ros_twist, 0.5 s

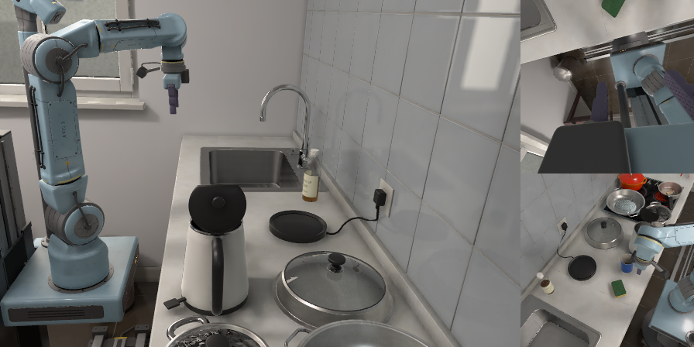R 310 189 373, 4 1 -100, -2 -100 -1, 72. Base. Camera 390 -1031 633, 14 92 -36, 99 -12 5

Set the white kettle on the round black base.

twist: {linear: {x: -0.020, y: -0.223, z: -0.019}, angular: {x: 0.10, y: -0.39, z: -0.24}}
gripper: {position: 0.072}
cmd_vel: {linear: {x: 0.000, y: 0.000}, angular: {z: 0.000}}
